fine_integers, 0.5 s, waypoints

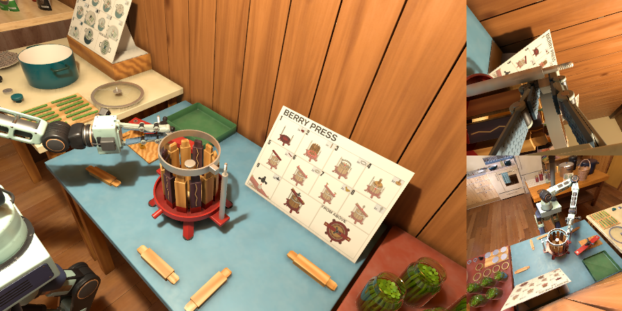R 491 38 230, 81 -59 -1, 1 -1 100, 17. Base. Camera 79 -570 787, 58 48 -66, 68 -73 7
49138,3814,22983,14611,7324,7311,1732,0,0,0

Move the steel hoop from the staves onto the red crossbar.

49948,5667,33053,14398,7307,7266,874,1,1,0
